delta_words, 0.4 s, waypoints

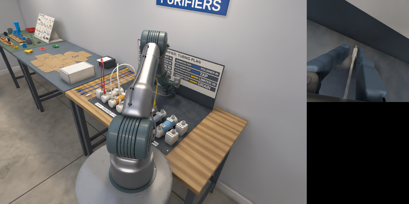R 167 709 1124, 44 80 42, 80 -13 -59, 22. Base. Camera 727, 2 57 82, 100 -4 0

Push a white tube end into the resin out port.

R down 3 tipaway 0 close 22 B500500500
